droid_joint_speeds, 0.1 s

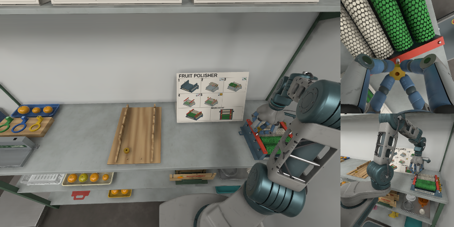R joints 62 -33 12 110 0 57 -137, 449 -316 122, 1 0 -100, -31 95 0, 21, tips 0 -20 155, 20 0 156, 0 20 155, -20 0 155. Torso joints 587. Base. Camera 20 159 719, 68 -4 -73, -5 -100 0

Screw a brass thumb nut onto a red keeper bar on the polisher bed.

[0.03, 0.00, 0.03, 0.06, 0.00, -0.09, -0.04, 0.96, 0.000, 0.000, 0.000, 0.000, 0.000, 0.000, 0.000, 0.000, 0.000, 0.000, 0.000, 0.000, 0.000, 0.000, 0.000, 0.00]
